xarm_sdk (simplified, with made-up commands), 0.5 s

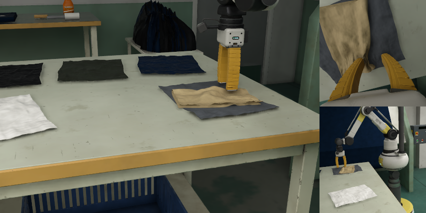R 593 88 868, 0 0 -100, 99 -14 0, 55. Camera -357 584 1179, 90 -28 -34, -29 -96 0
arm.set_servo_cartesian([593.4, 87.9, 867.9, -179.9, -0.2, 81.8])
arm.set_gripper_position(422)

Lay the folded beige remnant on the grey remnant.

arm.set_servo_cartesian([577.5, 103.7, 946.2, -179.9, -0.2, 81.8])
arm.set_gripper_position(653)
